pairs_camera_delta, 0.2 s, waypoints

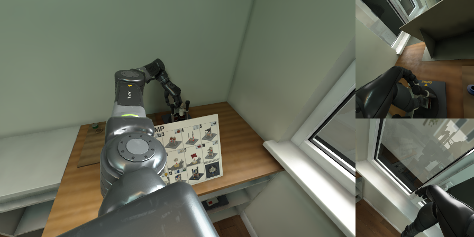R 499 190 48, 0 76 65, 91 -28 32, 96, tips 15 -12 123, 21 106 124, 4 106 125, -13 107 122, -28 104 102. L -30 -78 816, 0 76 65, -85 -34 40, 36, tips 16 -21 125, 23 -73 126, 6 -72 125, -10 -41 59, -22 -40 53. Base. Head 65 41. Camera 1483, 0 -76 -65

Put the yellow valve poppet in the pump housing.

R: position x=+0 y=+0 z=+0 rotation rx=+0.0 ry=+0.0 rz=+0.0 | L: position x=+0 y=+0 z=+0 grip=+2 thumb thumb_x=+0 thumb_y=+1 thumb_z=+0 index index_x=+0 index_y=-1 index_z=+0 middle middle_x=+0 middle_y=-1 middle_z=+0 ring ring_x=+0 ring_y=+1 ring_z=+5 little little_x=+1 little_y=+1 little_z=+5 | base forward=+0 left=+0 turn_left=+0.0
